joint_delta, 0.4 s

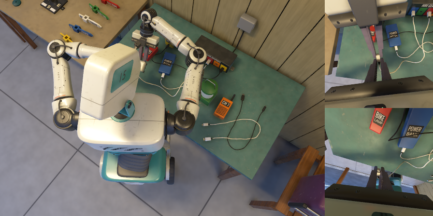R joints 89 14 -81 66 -63 106 78, 425 -27 914, -50 18 -84, -34 -94 0, 13. L joints 98 16 -84 117 -99 91 81, 393 -16 922, 32 -11 -94, -34 -94 -1, 13. Torso joints 274. Base. Camera -240 -193 2095, 33 4 -94, 4 -100 -3

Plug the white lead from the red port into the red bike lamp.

R500500500500500500500514 L500500500500500500499487
